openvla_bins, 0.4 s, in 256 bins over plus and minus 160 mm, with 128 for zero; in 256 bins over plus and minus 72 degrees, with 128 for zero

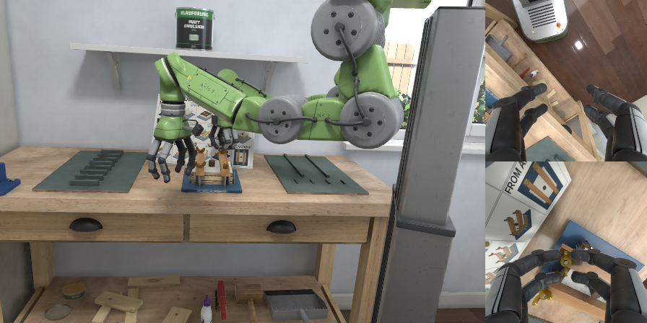R -74 -44 1437, -6 96 27, 61 25 -76, 12, tips 18 -14 131, 18 14 131, -18 15 131, -18 -15 131. L -180 28 976, -6 96 28, -56 20 -81, 60, tips 18 38 147, 18 -38 147, -18 -38 146, -18 38 146. Base. Camera 1323, 6 -96 -27

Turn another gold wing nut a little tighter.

128 133 130 128 131 129 2 128 131 128 128 123 128 128 123 128 128 133 128 128 128 128 128 128 128 121 128 128 128 128 128 128 128 128 128 128 128 128 128 128 128
